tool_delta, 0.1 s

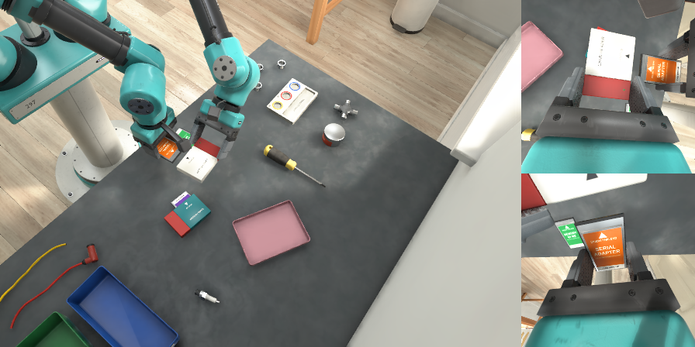R -196 771 496, 1 100 0, -49 0 -87, 53. L -75 753 480, -37 66 -65, -87 0 49, 70. Camera 1708, 6 88 48, 100 -7 0

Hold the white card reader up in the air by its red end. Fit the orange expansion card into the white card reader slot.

R501501498500500500490 L500500500500500500490
